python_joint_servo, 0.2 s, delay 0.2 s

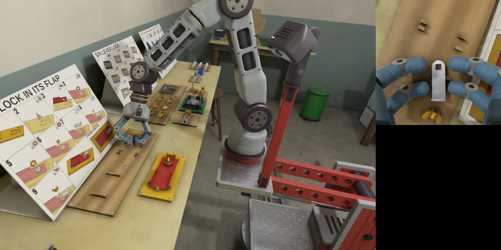R joints -17 15 123 39 36 -39, 747 228 21, 7 41 -91, 89 38 24, 25, tips 18 -21 131, 18 20 130, -18 20 131, -18 -21 131. Torso joints 245. Base. Camera 440 942 539, 12 -86 -49, -98 -19 8
arm.servo_j([-0.299, 0.265, 2.154, 0.675, 0.631, -0.679])
arm.gripper.move(0.025)
arm.move_thumb(0.018, -0.021, 0.131)
arm.move_index(0.018, 0.020, 0.130)
arm.move_middle(-0.018, 0.020, 0.131)
arm.move_ring(-0.018, -0.021, 0.131)
torso.move(0.245)
base.move(0.000, 0.000, 0.000)

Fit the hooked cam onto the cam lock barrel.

arm.servo_j([-0.299, 0.269, 2.155, 0.679, 0.626, -0.684])
arm.gripper.move(0.019)
arm.move_thumb(0.018, -0.016, 0.131)
arm.move_index(0.018, 0.017, 0.130)
arm.move_middle(-0.018, 0.017, 0.131)
arm.move_ring(-0.018, -0.017, 0.131)
